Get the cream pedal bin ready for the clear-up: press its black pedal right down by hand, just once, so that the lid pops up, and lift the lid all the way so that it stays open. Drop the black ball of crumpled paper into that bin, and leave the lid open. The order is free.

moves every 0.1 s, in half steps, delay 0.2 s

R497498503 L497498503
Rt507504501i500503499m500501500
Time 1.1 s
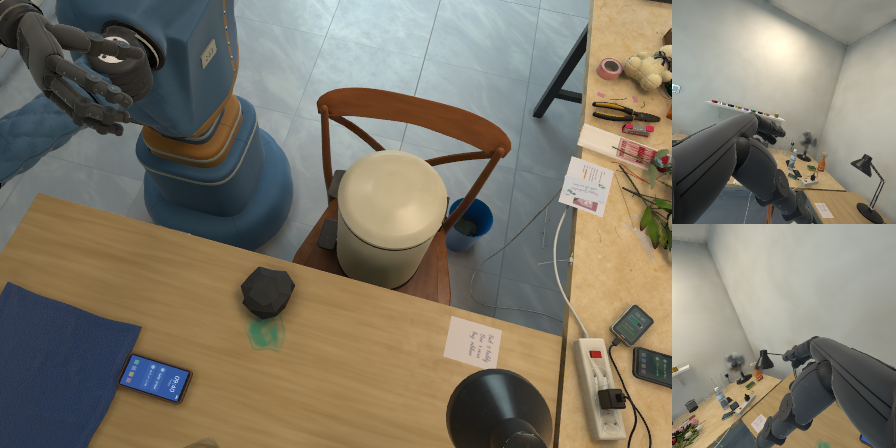C566 R436620358589545498510476404096t517487622i529606624m506607625r482607621e356665347 L508620469512543411409541508096t517513622i529394624m506393625r482393621e512667556

Rt537526501i501512494m500509498r500504499
Rt558556488i503527483m500525493r499513495
Rt550581467i504531476m500533487r497527485
Rt511587454i503523481m500529484r497530480
Rt483564463m500521484
Rt481531483i501506494m500509491
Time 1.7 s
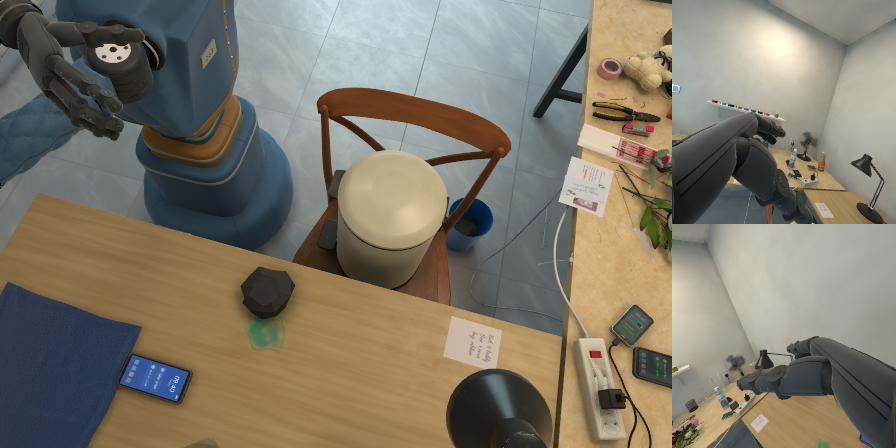C566 R436620358589546498510476404075t577538611i532628611m506631618r481621615e356665347 L508620469512543411409541508096t517513622i529394624m506393625r482393621e512667556

Rt490508497i500502498m500501498r500503497
Rt496492507i498479516m500479514r501490508
Rt490479513i494443527m500427516r505450521
Rt480465511i492421520m500402482r508411500
Rt468457500i494434505m500425459r507415461
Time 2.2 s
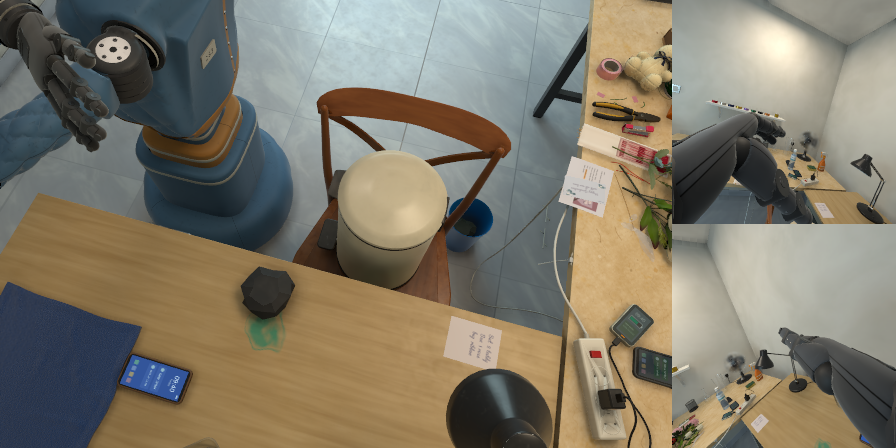C566 R436620358589546498510476404025t563598578i532634606m506644609r479640602e356665347 L508620469512543411409541508096t517513622i529394624m506393625r482393621e512667556

Rt471464493i497462496m500468458r503452448
Rt483480494i498483496
Rt489491496i500497499m500498493
Rt496498498m500499497r500500497
R510510498503500503500t497499497i500496499
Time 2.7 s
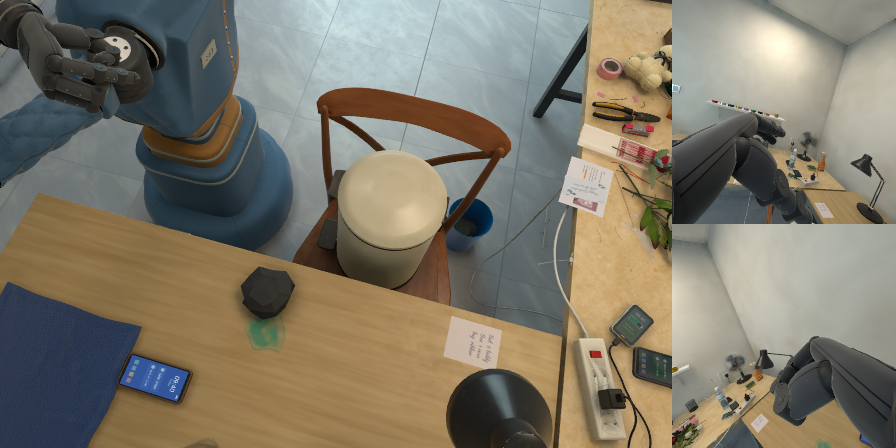C566 R436620358589546498510476404000t528547584i524550625m506545578r487541570e356665347 L508620469512543411409541508096t517513622i529394624m506393625r482393621e512667556

R529530493508502507500t499500498i500499500
R549550489512502510500t499501498i500499500
R560564485517502514500
R564570486518504516500
R566572488517506514500
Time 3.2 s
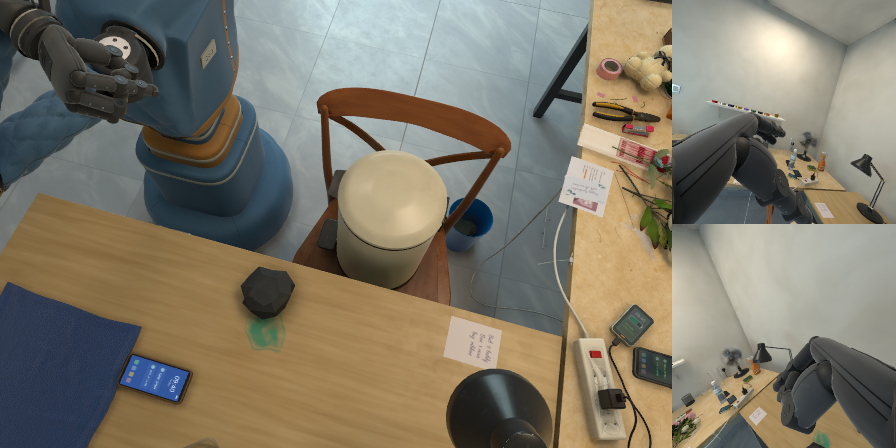C566 R442627356587550500510482402000t524543581i524548624m506544575r487541567e359665345 L508620469512543411409541508096t517513622i529394624m506393625r482393621e512667556

R566574488518506513500
R566576488520506514500
R564576489517508514500
R563576491517510514500
R562578495516512511500
